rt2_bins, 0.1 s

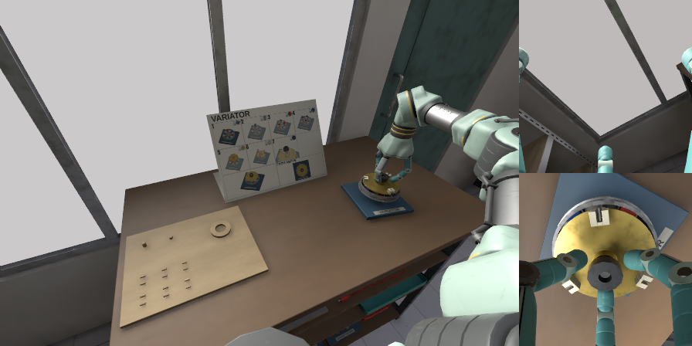R 411 -689 105, 1 -1 -100, -92 40 -1, 40, tips 0 -28 147, 24 14 147, -24 14 147. L 398 390 413, 98 -20 -7, -21 -98 -5, 142, tips 0 82 147, 71 -41 147, -71 -41 147. Base. Head -30 36. Camera 100 -44 545, 70 -40 -59, -50 -87 0

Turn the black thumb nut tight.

0 128 128 129 127 128 168 183 128 128 128 128 128 128 128 128 128 128 128 128 128 128 128 0 128 128 128 128 128 128 128 128 128 128 128 128 128 128
